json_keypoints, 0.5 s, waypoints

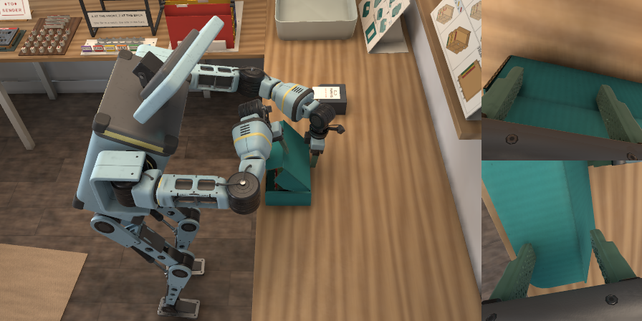R 481 38 971, 37 0 -93, 93 2 37, 60. L 613 151 830, -12 0 -99, 1 -100 0, 80. Base. Camera 522 -1133 2265, -10 66 -75, 100 7 -7
{"right": {"points": [436.3, 38.2, 1082.3, 443.9, 37.6, 955.9, 518.4, 38.9, 986.0]}, "left": {"points": [627.5, 151.0, 949.1, 613.2, 100.7, 830.0, 612.4, 200.9, 830.0]}, "base": [0.0, 0.0, 0.000]}

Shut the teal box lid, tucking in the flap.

{"right": {"points": [427.7, 38.2, 1056.6, 435.6, 37.4, 930.3, 510.0, 38.8, 960.5]}, "left": {"points": [627.5, 151.2, 949.3, 613.0, 100.8, 830.3, 612.1, 201.0, 830.2]}, "base": [-0.1, 0.0, 0.000]}
